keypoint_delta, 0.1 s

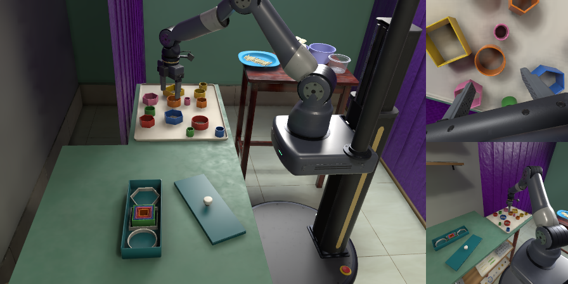R -132 679 1359, -1 100 -1, 70 0 -71, 80. Base. Camera 754, 3 56 83, 100 -6 0

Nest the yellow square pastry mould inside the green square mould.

R500503551500500500505499505 B500500500
